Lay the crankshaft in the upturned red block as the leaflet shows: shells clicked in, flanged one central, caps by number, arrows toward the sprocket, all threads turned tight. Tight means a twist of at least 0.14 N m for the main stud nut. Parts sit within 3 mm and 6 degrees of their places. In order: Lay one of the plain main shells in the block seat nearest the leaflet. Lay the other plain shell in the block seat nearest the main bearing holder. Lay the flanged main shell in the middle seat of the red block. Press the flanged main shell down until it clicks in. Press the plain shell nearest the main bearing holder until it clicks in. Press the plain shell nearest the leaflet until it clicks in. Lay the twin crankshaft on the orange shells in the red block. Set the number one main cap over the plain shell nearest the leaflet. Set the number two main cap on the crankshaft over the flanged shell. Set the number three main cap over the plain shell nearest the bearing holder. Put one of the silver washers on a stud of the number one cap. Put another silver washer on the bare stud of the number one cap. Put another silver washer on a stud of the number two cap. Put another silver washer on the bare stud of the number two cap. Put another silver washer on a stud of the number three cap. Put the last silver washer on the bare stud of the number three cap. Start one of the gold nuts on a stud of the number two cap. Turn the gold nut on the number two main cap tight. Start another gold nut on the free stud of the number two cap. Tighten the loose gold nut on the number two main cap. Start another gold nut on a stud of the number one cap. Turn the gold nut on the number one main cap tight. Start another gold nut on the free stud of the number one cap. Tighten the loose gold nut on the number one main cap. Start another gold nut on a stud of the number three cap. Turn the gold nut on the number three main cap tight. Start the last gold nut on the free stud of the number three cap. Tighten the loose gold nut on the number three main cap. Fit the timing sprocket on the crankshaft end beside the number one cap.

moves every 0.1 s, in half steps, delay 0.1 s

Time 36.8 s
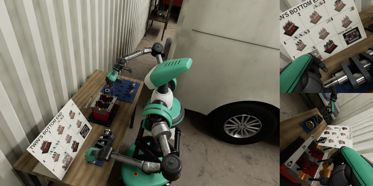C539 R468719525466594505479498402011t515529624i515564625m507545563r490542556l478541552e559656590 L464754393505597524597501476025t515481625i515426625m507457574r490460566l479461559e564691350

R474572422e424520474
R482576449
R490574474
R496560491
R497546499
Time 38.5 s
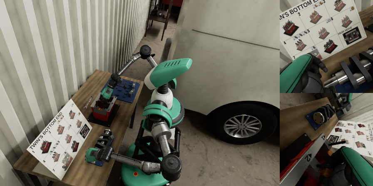C539 R462744508466592517480511403011t515529624i515564625m507545563r490542556l478541552e533659577 L465754393505597525597501476025t515481625i515426625m507457574r490460566l479461559e564691350

R502506504e497516508
R503502505e503512512
R503500505498502501500e506512513
R501500506496500500500e506512513
R501500506492500502500e510514517
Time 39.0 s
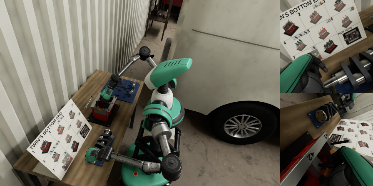C539 R462745509466592521479514403011t515529624i515565625m507545563r490542556l478541552e533663579 L465754393505597525597501476025t515481625i515426625m507457574r490460566l479461559e564691350

R501500506488500503500e515516522
R502500504484500503500
R502500504482500504500
R502502504484500503500
R501504502486500504500e512516516
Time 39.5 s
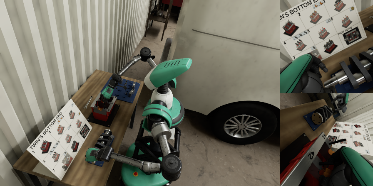C539 R462746510464593510479502402011t515529624i515565625m507545563r490542556l478541552e536668585 L464754393505597525597501476025t515481625i515426625m507457574r490460566l479461559e564691350

R501506502
R500508500
R500512500
R499510498
hold
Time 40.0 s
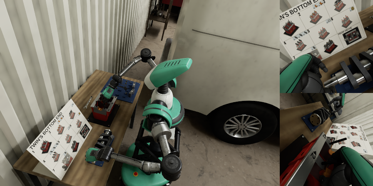C539 R462747510462592504480496402011t515529624i515565625m507545563r490542556l478541552e537671587 L465754393505597525597501476025t515481625i515426625m507457574r490460566l479461559e564691350

hold
Rt501512497i502488496r500501500l500501499
R498502501497502499500t500504499i500496499l500501500
R498502501497500499500t500499500i500501500r500499500l500500501
R498502501500498500500t500499500r500499500l500499501
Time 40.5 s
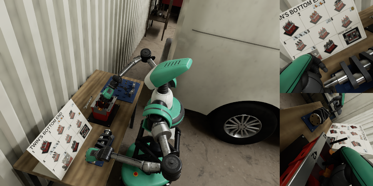C539 R462748509462593503479495402012t515528624i515565625m507545563r490542556l478542551e537671587 L465754393505597525597501476025t515481625i515426625m507457574r490460566l479461559e564691350

R499496503504500500500t500499500i500502500
R499488503506502499500t500498500i500502500
R499482503506502499500t500497500i500503500
R499482503504502500500m500500501
Ri500502500m500499505r500499502l501499503
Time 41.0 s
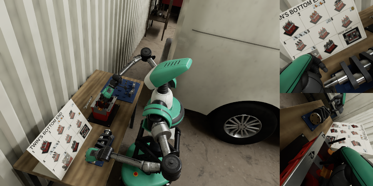C539 R462746510463592508478499402017t515525624i515569625m507545563r490541556l478541552e537668586 L464754393505597525597501476025t515481625i515426625m507457574r490460566l479461559e564691350

R500496500t500499500m500498507r500499506
Rt500499500i500501500m500499507r500499505
Rm500500506l501498503
Rt500502500i500498500m500501504r500500505l501499505
Rt500504500i500496500
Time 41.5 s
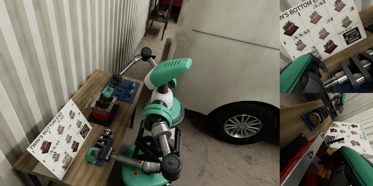C539 R461745510463592508478500402018t515523624i515571625m507543572r490540562l479539556e537667585 L464754393505597525597501476025t515481625i515426625m507457574r490460566l479461559e564691350

R500500500500502500500t500504500i500496500
Rt500504500i500495500
Rt500503500i500495500
Rt500503500i500495500
Rt500503500i500495500
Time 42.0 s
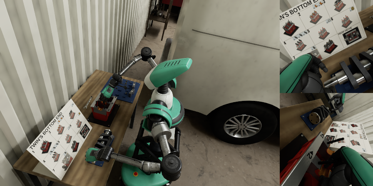C539 R461745510463592509477500403010t515529624i515564625m507544574r490540566l479539560e537667585 L464754393505597525597501476025t515481625i515426625m507457574r490460566l479461559e564691350

Rt500503500i501495500
R501498502500498500500t500503500i501495500
R500500500t500504500i501495500
R500502500i500495500
R502506499t500504500i500495500
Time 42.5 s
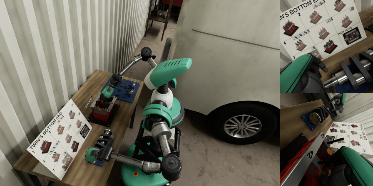C539 R461745510463592508478500402002t515534624i516557626m507544574r490540566l479539560e537668585 L465754393505597525597501476025t515481625i515426625m507457574r490460566l479461559e564691350

R502508499t500504500i501495500
R500512500t500504500
R501518502t500504500
R502524504t500504500i500499500
R502528504t500501499i500498499
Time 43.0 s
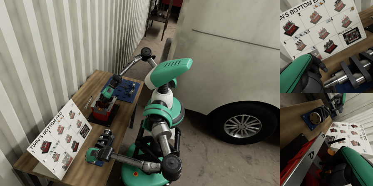C539 R461746510461592508478499402000t515538625i517551625m507544574r490540566l479539560e537668585 L465754393505597525597501476025t515481625i515426625m507457574r490460566l479461559e564691350

R502528504503500496500t500506498i501494498m500500499r500500499l500500499
R500526504t501507497i502492497m500500497r500500497l500500498
R501510506i501493498l501500497
R501490506m500500497r500500497
R500470504m500500497r500500497l501501498
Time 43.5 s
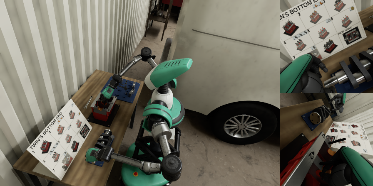C539 R462746510462592508478500402000t515538624i517550625m507544571r490540563l479539557e536668585 L465754393505597525597501476025t515481625i515426625m507457574r490460566l479461559e564691350

R501456502t500507498i501493497m500500497l500501498
R504470498t501508498i502492497m500500497r500501497l500500498
Rt501510497i502491496m500500497l500500498
Rt502511497i502490496m500500497r500501497l500501498
Rt501510497i501489496m500500497l500501498
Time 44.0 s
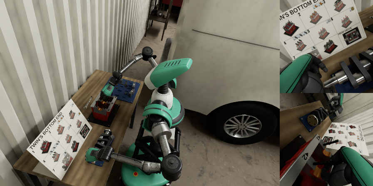C539 R462740510463592509478500402000t515539624i518549625m507544566r490541560l479540554e539666586 L465754393505597525597501476025t515481625i515426625m507457574r490460566l479461559e564691350

Rm500501498r500501498l500501498
Rt500502499i500496499m500501498r500501498l500501498
R500488500t501504499i501498499m500500501r500501500l500501500
R500468500t501504499m500499503r500500502l501500502
R502454514i500499500m500499504r500500503l501499503
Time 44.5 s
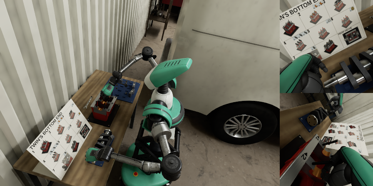C539 R462739510463592509478500402000t514538624i517549625m507545564r490542557l478541552e539666586 L465754393505597525597501476025t515481625i515426625m507457574r490460566l479461559e564691350

R509452538t500504499m500500504r500499503
R516470561r500499502l500499502
R521502581t500505498r500499502
R519534577i501498499r500500501
R512560554
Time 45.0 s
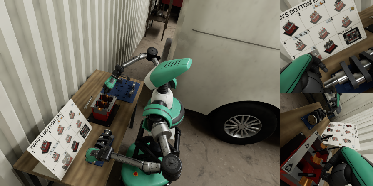C539 R465732525462592509478500402000t514538624i517550625m507544569r490541561l479540555e550670593 L465754393505597525597501476025t515481625i515426625m507457574r490460566l479461559e564691350

R505564529t501504499r500501499
R502550510m500500499l500500499
R501532502
R502520499i500501500
R500514500t501504499
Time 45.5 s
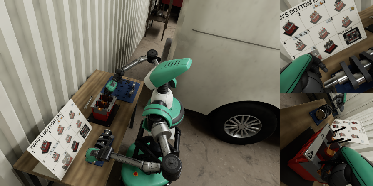C539 R466745530463592509478500402000t514537624i518548625m507544568r490542561l478540555e553676597 L464754393505597525597501476025t515481625i515426625m507457574r490460566l479461559e564691350

R500516500t500504498e494494496
R500520500m500500501e494492496
R501524502e494494496
R502526504e495500498
R500528504e496502500
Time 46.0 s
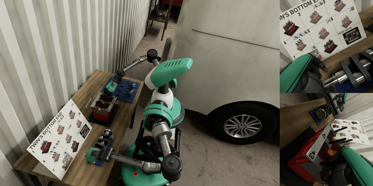C539 R466746530461592509478500402000t514536624i518546624m507544569r490542561l478540555e552675596 L465754393505597525597501476025t515481625i515426625m507457574r490460566l479461559e564691350

R501516506i500504501m500500499e497498499
R501498506
R500478504
R500460500t500504499
R502462499i500502500
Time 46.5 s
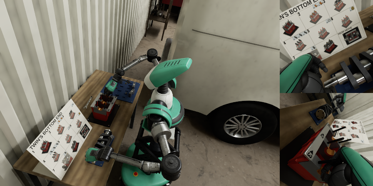C539 R466745531463592509478500402000t514537624i518548625m507544568r490542561l478540555e552674596 L464754393506597525597501476025t515481625i515426625m507457574r490460566l479461559e564691350

R502480499i500502500
Rt501504499i500502500
Ri500502500
Ri500502500
Ri500502500
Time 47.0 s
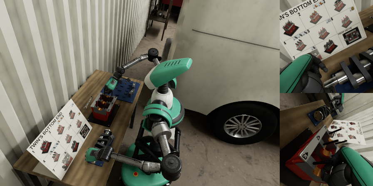C539 R466740530463592509478501402000t514537624i518548625m507544568r490542561l478540555e554672596 L464754393505597525597501476025t515481625i515426625m507457574r490460566l479461559e564691350

R500496500i500502500
R500480500i500502500
R498462496t500503499i500502500
R495452480i500502500
R491452458i500502500
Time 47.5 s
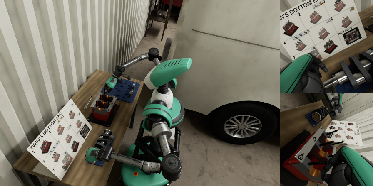C539 R466734530463592509478500402000t514537624i518548625m507544568r490542561l478540555e554671596 L464754393505597525597501476025t515481625i515426625m507457574r490460566l479461559e564691350

R485470430i500502500
R481494412i500502500
R477506405498502501500i500502500
R477508405i500502500e435474442
R478516406i500502500e432496446
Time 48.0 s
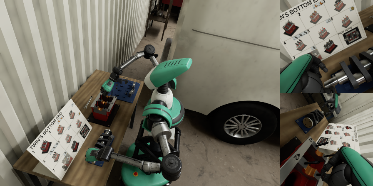C539 R461730508463593509477500403000t514537624i519548625m507544568r490542561l478540555e542661585 L464754393505597524597501476025t515481625i515426625m507457574r490460566l479461559e564691350

R480530412i500502500e431532462
R486546433i500502500e438574485
R490560460i500502500e453594503
R494554483i500502500e474576506
R497540495i500502500e486550504
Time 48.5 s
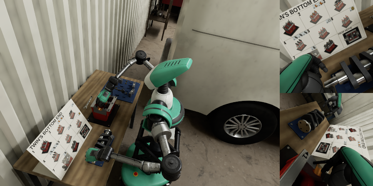C539 R457741490463593509477500403000t514537624i519548625m507544568r490542561l478540555e525672577 L464754393506597525597501476025t515481625i515426625m507457574r490460566l479461559e564691350

R502524499i500502500
R503516501i500502500
R501512502i500502500
R502516504i500502500
R503516505500498500500
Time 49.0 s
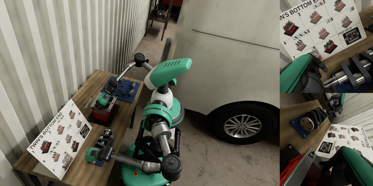C539 R457746490462592508477499403000t514536624i519547624m507544568r490542561l478540555e524679578 L465754393505597525597501476025t515481625i515426625m507457574r490460566l479461559e564691350

Ri500503500
R502516504501500497500i500503500
Ri500503500
Ri500503500
Ri500503500
Ri500503500
R503520505i500503500
R503524505i500503500
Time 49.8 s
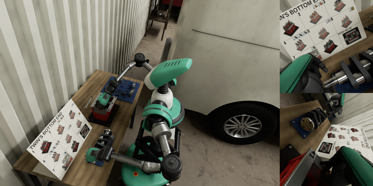C539 R457746490461592507477498403000t514536624i518547624m507544568r490542561l478540555e524679578 L465754393505597525597501476025t515481625i515426625m507457574r490460566l479461559e564691350

R503524505i500503500
Ri500503500
R502524508
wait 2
R501526506i501503500e496502495
R501528506i501503500e496502495
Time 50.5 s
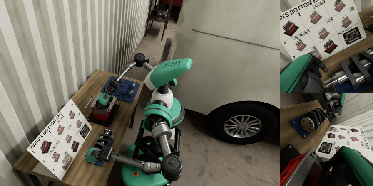C539 R457746490461592507478498403000t514536624i518547624m507544568r490542561l478540555e524680578 L465754393505597525597501476025t515481625i515426625m507457574r490460566l479461559e564691350

R502530508e496504497
R504534509e497506499
hold
hold
hold
R504520509
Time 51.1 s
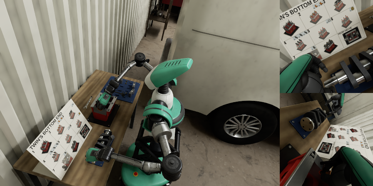C539 R457746490460591506478497403000t514536624i518547624m507544568r490542561l478540555e524678578 L465754393505597525597501476025t515481625i515426625m507457574r490460566l479461559e564691350

R504506509i500504500e501488497
R503486507i500502500e502474495
R502464504t501504499i501499499
R501438502t501503499i501499499m500500499r499500499l501501499
R503428501i500500499
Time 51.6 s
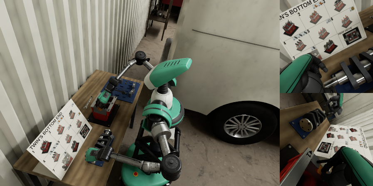C539 R457743491462592508477499403000t514538623i519549625m507544568r490542561l478540555e525674578 L464754393506597525597501476025t515481625i515426625m507457574r490460566l479461559e564691350

R500424500t501502499i500500499m499500500l501500500
R498426501500500500500i499503500m500500501l500500501
R498434501i500503500r500500501
R500446500i500503500
R502470499i500503500
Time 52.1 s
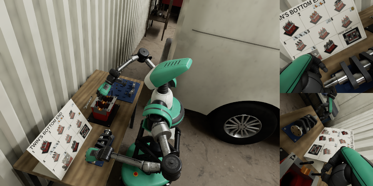C539 R457722492462592508477499403000t514537623i519548625m507544568r490542560l478540555e529668578 L464754393505597525597501476025t515481625i515426625m507457574r490460566l479461559e564691350

Ri500503500
Ri500503500
Ri500503500
Ri500503500
Ri500503500
R501500502i500502500
R498498505500502500500i500502500
R495494513501504502500
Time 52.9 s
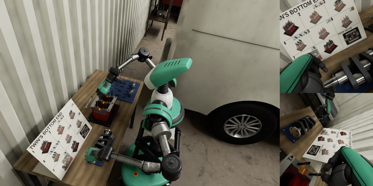C539 R458719491462592508477499403000t514537623i519548625m507544568r490542561l478540555e530666578 L465754393505597525597501476025t515481625i515426625m507457574r490460566l479461559e564691350

R493492523504506503500
R493488532504510503500
R491482542504514503500e526474508
R489476552504516505500e533468509
R489472561505518506500e539470513
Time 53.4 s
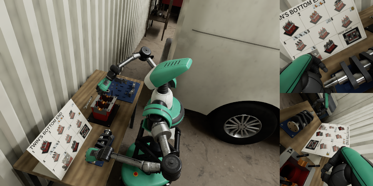C539 R456716499461591513470501405000t514537623i519548625m507544568r490542561l478540555e533663580 L464754393505597525597501476025t515481625i515426625m507457574r490460566l479461559e564691350

R490468569503520507500e544470513
R491460575503524507500e550468512
R492456581502528508500e554468512
R497452588500530509500e561472513
R503444591496530511500e569474514
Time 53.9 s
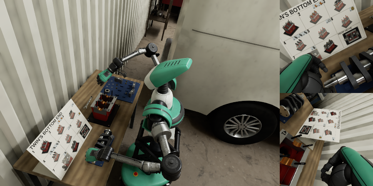C539 R453707519459588524451500413000t514537623i519548625m507544568r490542561l478540555e546655584 L464754393506597525597501476025t515481625i515426625m507457574r490460566l479461559e564691350

R509442593494530510500e573480514
R513438593492532511500t501503499e575484513
R519440593488532512500e577492512
R526440587484532514500e579498513
R530442583483530515500e577508512
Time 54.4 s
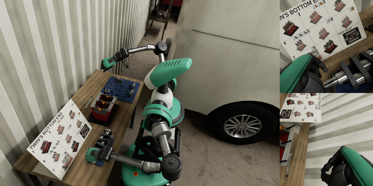C539 R455693542458586529430489429000t514537623i519548625m507544568r490542561l478540555e567651588 L465754393505597525597501476025t515481625i515426625m507457574r490460566l479461559e564691350

R534444577478528515500e574514511
R536450571476526514500e570524513
R536454563474524515500e565530511
R536462552471522514500e559536512
R537476545465520510500e551544514
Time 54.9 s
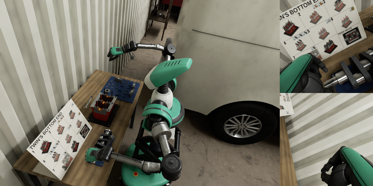C539 R464678563452585522418466454000t514537623i519548625m507544568r490542561l478540555e587657592 L465754393505597525597501476025t515481625i515426625m507457574r490460566l479461559e564691350

R535498541459522502500
R532530536452524492500
R525554524447524485500e511574524
R517562503447520481500e498574523
R510562484450516477500e487566519
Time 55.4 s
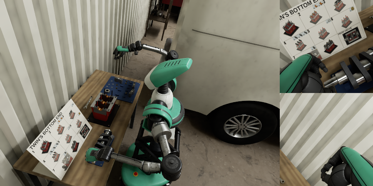C539 R474680573453588495412453493000t514537623i519548625m507544568r490542561l478540555e596674598 L465754393505597525597501476025t515481625i515426625m507457574r490460566l479461559e564691350

R503556470454512477500e477562517
R500550458458508478500e467556515
R498544448466506479500e464546513
R496538444473504480500e458542509
R496532444477502480500e457534507 Le501498502
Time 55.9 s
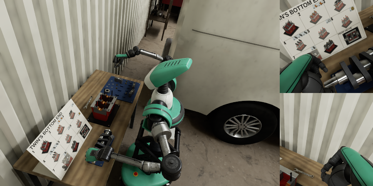C539 R475694563469587461405474519000t514537623i519548625m507544568r490542561l478540555e589689602 L465754393505597525597501476025t515481625i515426625m507457574r490460566l479461559e564691350

R497526446481502483500e462526505
R498520448486500484500e460518504
R498518454489500485500e465510501
R500514462492500488500
R502510471493500490500
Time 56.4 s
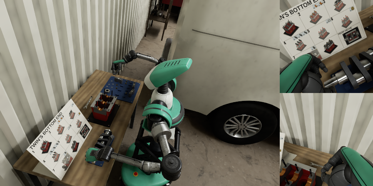C539 R475701549482583447403493523000t514537623i519548625m507544568r490542561l478540555e579696603 L464754393505597525597501476025t515481625i515426625m507457574r490460566l479461559e564691350

R501508478497500493500
R499504485498500496500
Re498496501
R501500497
hold
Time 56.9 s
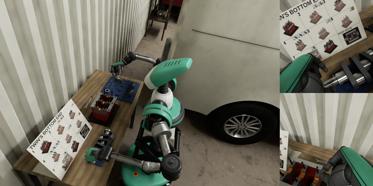C539 R475703543486582444403500523000t514537623i519548625m507544568r490542561l478540555e575697603 L464754393505597525597501476025t515481625i515426625m507457574r490460566l479461559e564691350

hold
hold
R501506479t500501500i499504501
R503512454t500486502i498520504m500499502r500500502l500500501
R502520430t500469502i498536504m500499505l500500502
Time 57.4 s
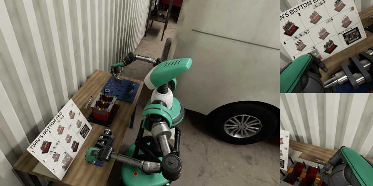C539 R475704540486582444403500523000t514536623i518549625m507544568r490542561l478540555e574697603 L465754393505597525597501476025t515481625i515426625m507457574r490460566l479461559e564691350

R504526410t500465500i497543500m499500506r500500502
R505530394i498531498r500500502l500500502
R505532385t501489499i499516497r500500502
R505534380i499510498e399528464
R506534378i499507498r500499501l501500501e396526454
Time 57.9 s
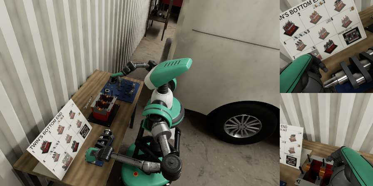C539 R476712513486582444403500524051t514501624i516589628m506544574r490542564l478540558e557704600 L465754393505597524597501476025t515481625i515426625m507457574r490460566l479461559e564691350

R506534378t500501500i499506498r500499501e395526441
R507534379l501499501e398526429
R505536380i500504498r500499501e402524420
R505536380e412522411
R505544385e424524405
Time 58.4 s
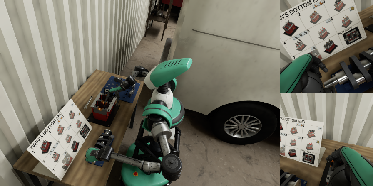C539 R477722480486582444403500524051t515502624i515592627m506544574r490540566l479539559e529710582 L465754393505597524597501476025t515481625i515426625m507457574r490460566l479461559e564690350

R505552389e441526408
R505572403e462534419
R503588421e480540434
R501594446e496544458
R500590467t500501500e507540477
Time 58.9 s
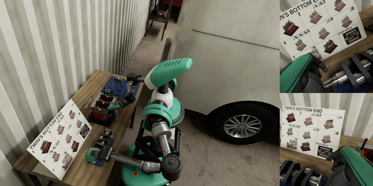C539 R478741453486582444403500524051t515502624i515592627m506544574r490540566l479539559e514718559 L465754393505597525597501476025t515481625i515426625m507457574r490460566l479461559e564691350

R499574485500498500500e511532490
R499552494e511522499
R500528500e507512501
Re503504501
hold
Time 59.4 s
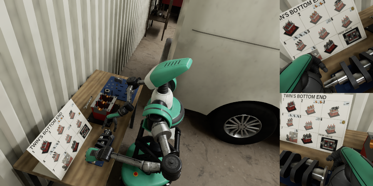C539 R478755450486582444403499523050t515502624i515592627m506544574r490540566l479539559e516726555 L464754393505597525597501476025t515481625i515426625m507457574r490460566l479461559e564691350

hold
hold
R500500500
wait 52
R500514500t500502500i500510498 L500514500
R499530498500502500500i500504498 L499530498
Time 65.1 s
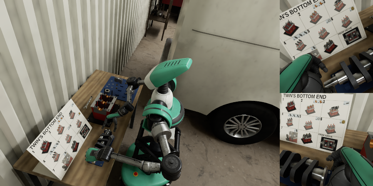C539 R478755450486582444403499523050t515502624i515592627m506544574r490540566l479539559e516726555 L464754393505597525597501476025t515481625i515426625m507457574r490460566l479461559e564691350

R497540499i499499498 L499540498
R500540500i500496499e507512501 L499540498
R501534502499500503500e505508502 L500536500
R500526500t500504500i500504500m500500499 L503526501
R500514500500500500500t500508500i500498501m501500497r500501498l500500499 L502514499
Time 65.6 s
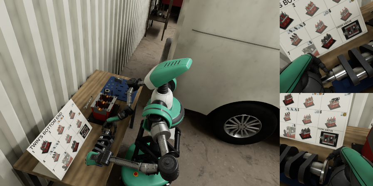C539 R477766449485582444403499524049t515504624i515592626m506544574r490540566l479539559e518730555 L464765393506597525597501476025t515481625i515426625m507457574r490460566l479461559e561691350

Rt501500500i500500499m501500500r500501500l500500501
Rt500502500i500496500m500499500l500499500
Rt500505500i500493500m500500498r500500498l500500498
Rt500499500i500499500m500500501r500499501l501500500 Lt500496500i500503500
R500500500t500503500i500499499l500500501 Lt500494500i500505500
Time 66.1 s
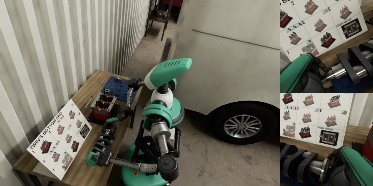C539 R477767449485582444403499524040t515510624i515587626m506544572r490541564l478539558e518730555 L464766393505597525597501476025t515481625i515426625m507457574r490460566l479461559e560691349

Rt500499500i500500499r500500502 Lt500494500i500505500
Rt500499500i500497500 Lt500495500i500505500
Ri500495500 Lt500495500i500505500
Ri500495500 Lt500495500i500505500
Ri500496500 Lt500495500i500505500
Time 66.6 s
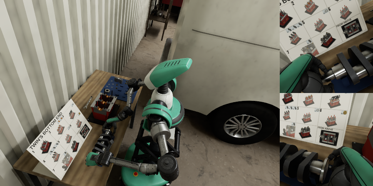C539 R477767449485582444403499524040t515509624i515585626m507544574r490540566l478539560e518730555 L464766393505597525597501476013t515473625i515433626m507457574r490460566l479461559e560691349

Rt500505500i500496500r500500499 Lt500495500i500505500
Rt501520498i502482498m500500497r500500497l501501498 Lt500495500i500501500
Rt503536493i504466493 Lt500493498i501508498
Rt504545486i505455485m500500497r500500497l501501497 Lt502476491i504525490m500500498r500500498l500500498
Rm500500497r500500497 Lt505463481i508538480m500500497r500500497
